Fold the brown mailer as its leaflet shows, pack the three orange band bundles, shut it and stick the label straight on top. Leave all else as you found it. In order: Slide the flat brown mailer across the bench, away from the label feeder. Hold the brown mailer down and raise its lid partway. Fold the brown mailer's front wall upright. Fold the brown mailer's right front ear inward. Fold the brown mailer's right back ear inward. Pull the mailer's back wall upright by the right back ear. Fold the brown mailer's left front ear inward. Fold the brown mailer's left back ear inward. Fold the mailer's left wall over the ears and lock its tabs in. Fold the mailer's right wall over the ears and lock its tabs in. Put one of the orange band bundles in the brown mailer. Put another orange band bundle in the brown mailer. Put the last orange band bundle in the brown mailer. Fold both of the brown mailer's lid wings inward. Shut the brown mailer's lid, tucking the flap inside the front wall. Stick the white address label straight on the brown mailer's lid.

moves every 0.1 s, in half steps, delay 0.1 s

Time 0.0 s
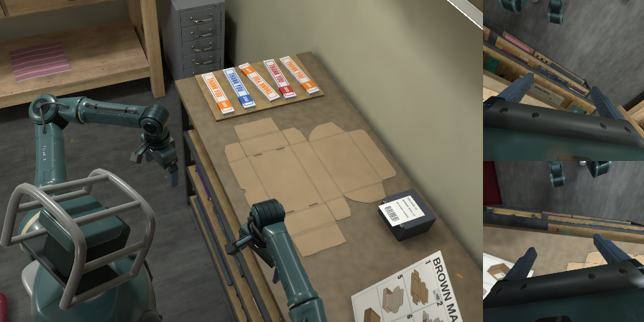C550 R519767393500600500433500575110e540721321 L451770465500600501434500575110e378727481

hold
R500494500 L500494500
R500480500e500482500 L500480500e500482500
R500464500e500464500 L500464500e500464500
R500454500e500456500 L500454500e500456500
R500454500e500456500 L500452500e500456500
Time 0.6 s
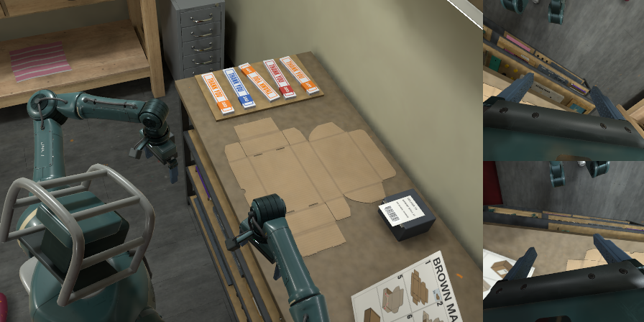C550 R519761393500600500433500575110e540717321 L451764465500600501434500575110e378723481

R500456500e500456500 L500456500e500456500
R500466500e501460499 L500468500e499460501
R500484500e501476499 L500484500e499476501
hold
hold
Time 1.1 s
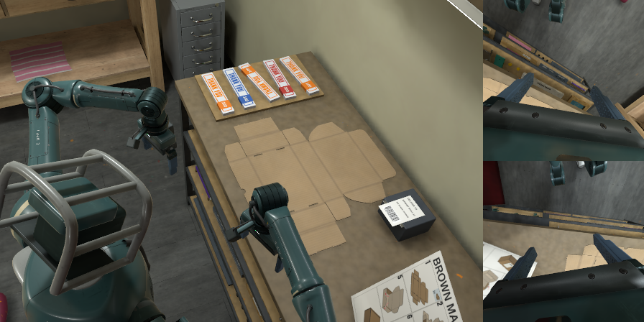C550 R519752393500600500433500575110e540707321 L451755465500600501434500575110e378712481

hold
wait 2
B500501499
B501504498
B502508496
B503511494
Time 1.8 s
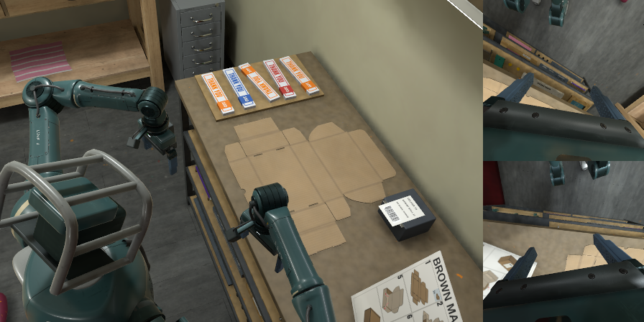C550 R519752393500600500434500575110e540707321 L451755466500600501434500575110e378713481

B504514492
B505517491
B506521490
B507524488
B508526486
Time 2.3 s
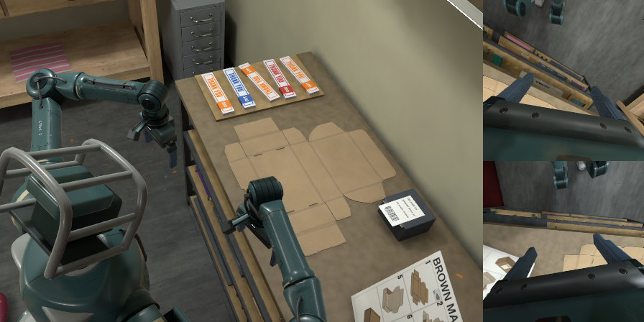C550 R516752398500600500436500577110e535707326 L450755473500600501436500577110e378712490

B508528485
B508530484
B509532482
B510534481
B511535481
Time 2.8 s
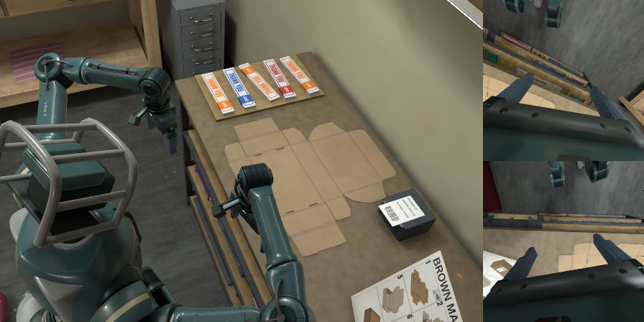C550 R511752408500600500441500580110e526707334 L450755486500600501441500581110e379712508

B511537481
B511538480
B511538479
B511538479
B511538480
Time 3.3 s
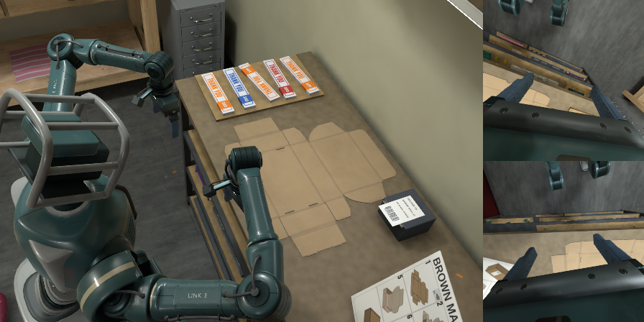C550 R506752420500600500447500585110e515707345 L451755503500600500447500585110e382712530

B511538480
B511537480
B511536480
B511535481
B510534482
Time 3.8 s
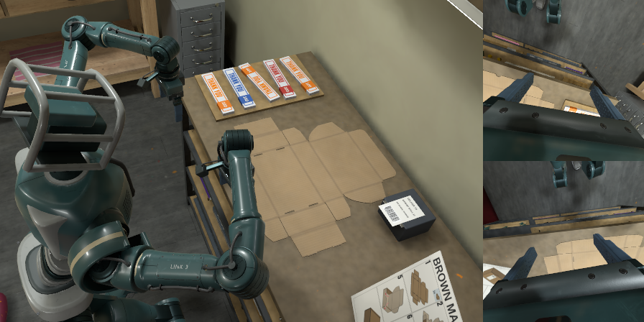C550 R502752433500600500454500589110e505707358 L454755520500600500454500589110e386712552

B509532483
B508530484
B508528485
B508526486
B507523488
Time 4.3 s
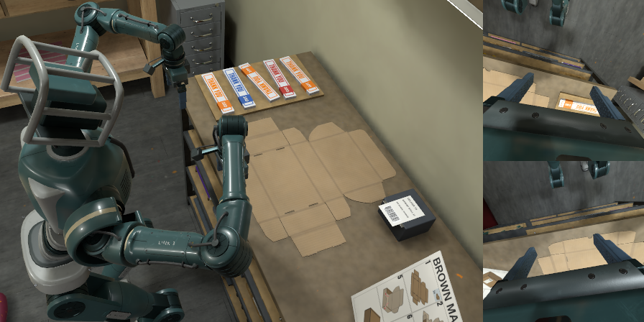C550 R499752444500600500460500591110e497707369 L456755534501600500460500592110e392712571

B505520490
B504516491
B504513493
B503510494
B502507496
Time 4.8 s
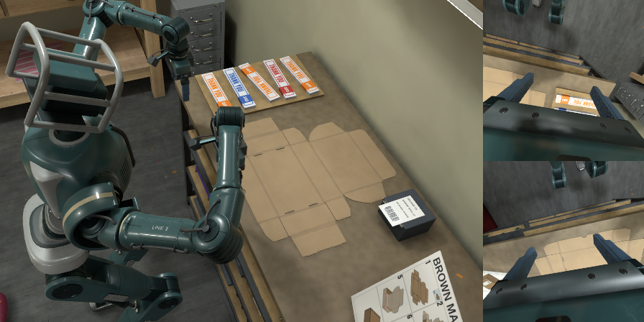C550 R498752451500600500463500593110e493707376 L459755542501600500464500593110e395712581

B501504498
hold
hold
hold
hold
R497502506503502503500
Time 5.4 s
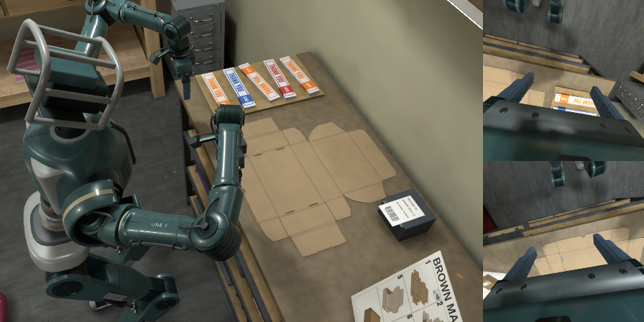C550 R498752452500600500464500593110e492707377 L459755543501600500464500593110e396712583

R493504513506506506500
R489506520509512511500
R483508528514516517500e503506500
R478508537519522521500e501506496
R476506544521528527500e504512499
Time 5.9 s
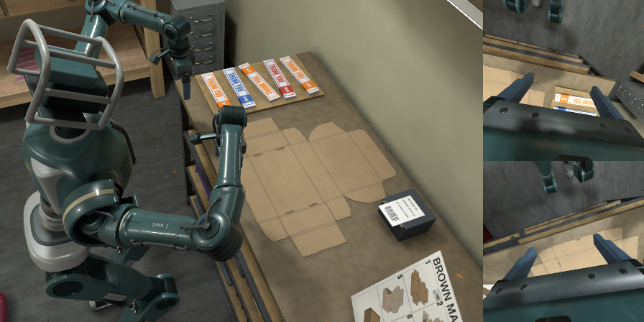C550 R495754456492599507472491596110e493708377 L459755543501600500464500593110e396712583

R473502552523534534500e506514500
R473496561526540539500e506516500
R475490568526546545500e507518499
R482482572526552551500e507520499
R491474575524558558500e507522499
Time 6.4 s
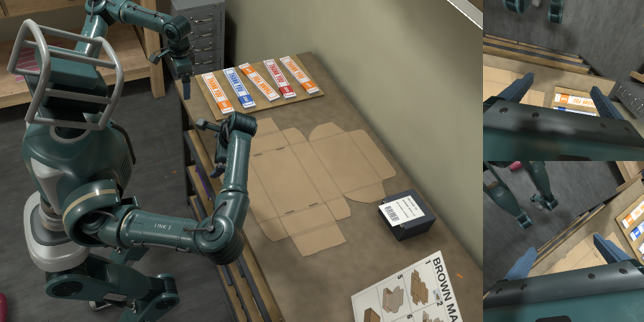C550 R488754471468588535513467594110e495712378 L459755543501600500464500593110e396712583

R505466578524564566500e507526499
R522458578523568573500e507528496
R544454575522572580500e507526499
R568456568517576588500
R594464556516578595500
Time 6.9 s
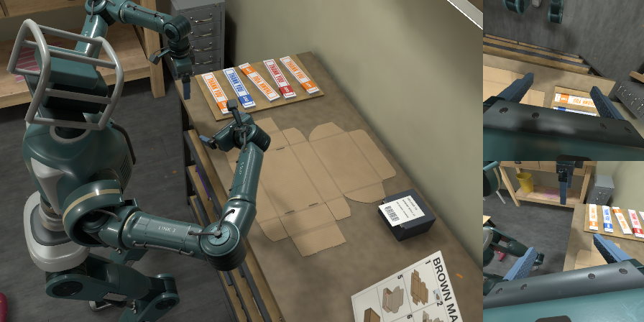C550 R492744492457550576581484556110e497718377 L459755543501600500464500593110e396712583

R618474543516580597500
R637492526518582602500
R653514505516584606500
R663540484516584606500
R672560462518586596500
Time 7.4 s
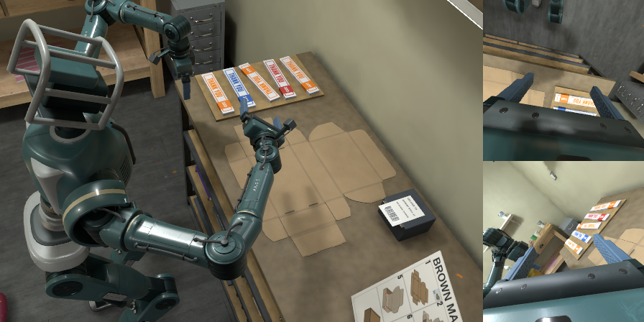C550 R524740502500513599576565491110e498728377 L459755543501600500464500593110e396712583

R676536441523588582500
R668494421536588575500e500516497
R648476404543586573500e500516497
R627492389544580575500
R601508383543576573500
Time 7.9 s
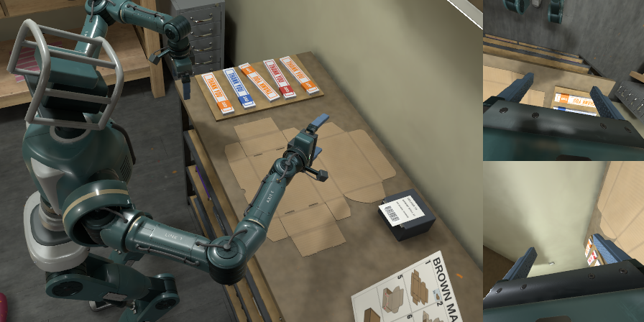C550 R569745485565515575491599488110e499733377 L459755543501600500464500593110e396713583

R574526385541574572500
R549536391541568569500e500508497
R525546401539564566500e500512497
R505550412533558563500e499510496
R488548427529552559500e501506501
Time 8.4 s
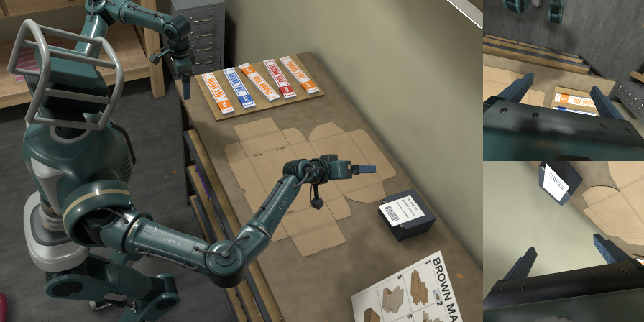C550 R587753455582546533443566549110e498734375 L459755543501600500464500593110e396712583

R477546438526546556500
R467538451522540552500
R462530459519536547500
R462526468516530541500
R463522475512524537500
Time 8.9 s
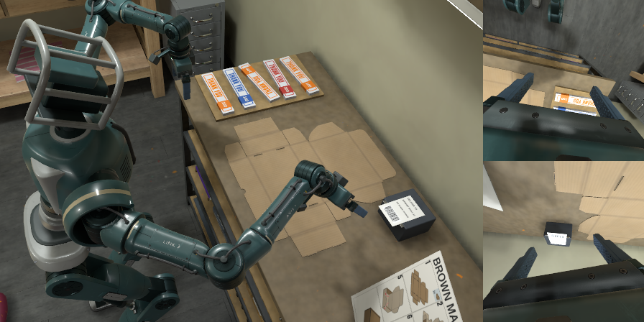C550 R580764438560578516449521583110e498735374 L459755543501600500464500593110e396712583

R467516482509520531500
R472510486507516524500
R479508490506510520500
R487504493504506513500
R493502499
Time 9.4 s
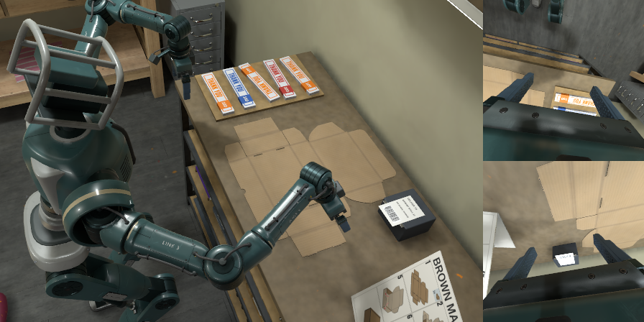C550 R572768433539591515462501593110e498735374 L459755543501600500464500593110e396712583

hold
hold
hold
R510508504499500501460 L540508505501500496460
R520516508499500501460 L578516512504500490460
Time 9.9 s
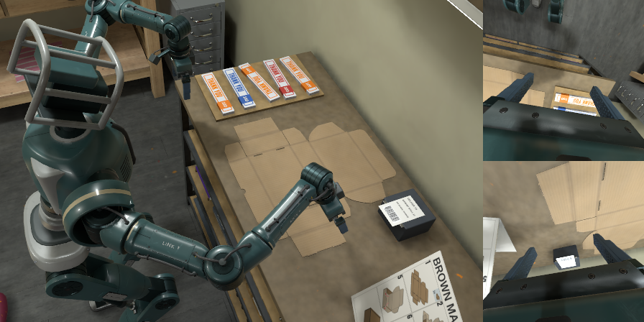C550 R571769433538591515463500593110e498735374 L460755544501600501464500593110e396712583

R526520511500502500460 L595520515506500489460
R524518510500502500460 L595518515506500489460
R520518508500500500460 L592518515504500487460e554496480
R520522508500500500460 L592522515506500486460e552496478
R521522510500500500460 L592526515506498486460
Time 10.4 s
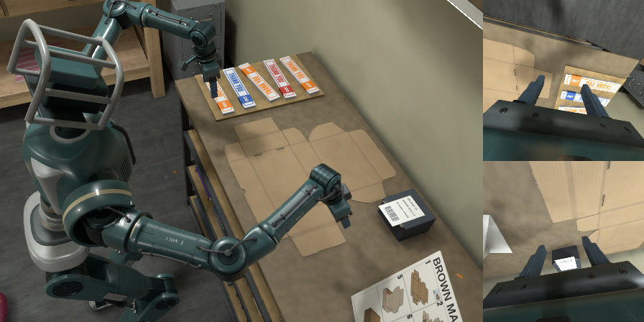C550 R577774436537592514464500593065e500737380 L485760547511599504464500593066e410712579

R518520510500500500460 L591530514506498486460
R518522510501500499460 L589534515506500489460
R518524507501500499460 L588538514506500489460
R517524508500500500466 L586542512506500486465e548518474
R517522508 L585546514506500486500e548520471
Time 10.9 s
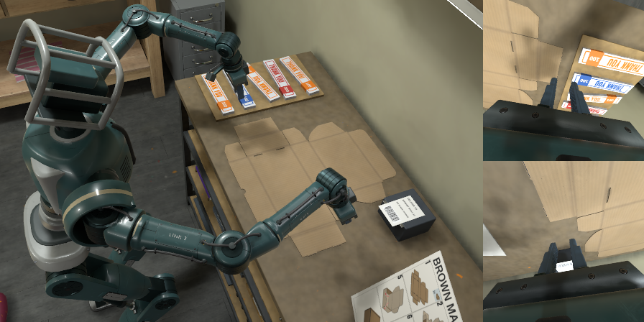C550 R582780438537592515464500593020e501739385 L510770550522597509464500593021e425715573

R516524507 L582548514506500486500e548528471
R514526506 L581550512504500487500e548532469
R516526507 L579550514506500489500
R516524507 L579552514507500487500
R516524507 L581552512506500489500
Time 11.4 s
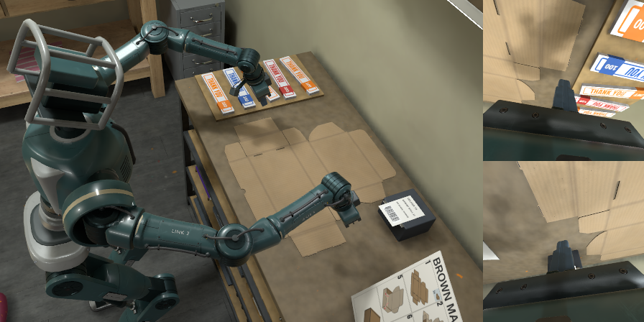C550 R587787440537592515464500593000e503741391 L532783554532594513464500593000e439723564

R514524506 L574548511503500491500
R510516504 L545530505
L516510504
hold
L500500500501500499500
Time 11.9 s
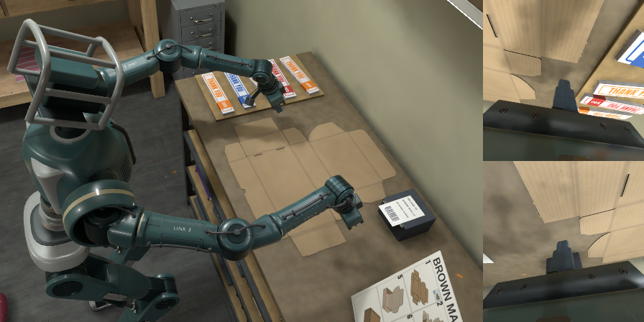C550 R589791441537592515464500593000e503743396 L544791555537592514464500593000e449733553

hold
hold
R503522500 L501516496
R506546500 L504534490500498500500
R509558503499498499500 L506544486
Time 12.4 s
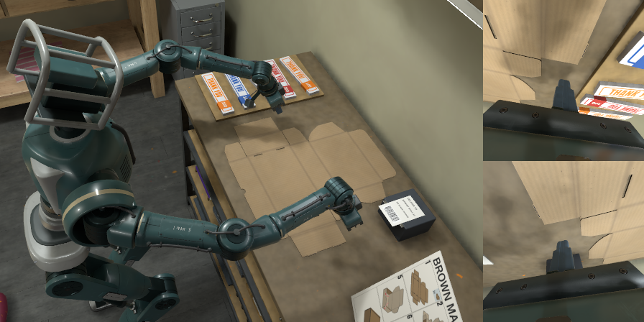C550 R589794441537592515464500593000e503744397 L544793555537592515463500593000e449733553

R507554501 L504540487500498500500
R501536501500498500500 L501530493
R500520500 L499520499
R499512499 L497512500
R497512500 L497510500
